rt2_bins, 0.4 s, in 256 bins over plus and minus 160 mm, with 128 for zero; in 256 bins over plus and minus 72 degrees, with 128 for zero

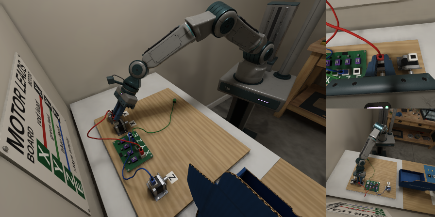R 788 -310 957, 63 -15 -76, -24 -97 0, 16. Base. Camera 977 163 1397, -53 -52 -67, -66 75 -5

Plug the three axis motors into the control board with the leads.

0 128 128 111 128 128 128 255 128 128 128
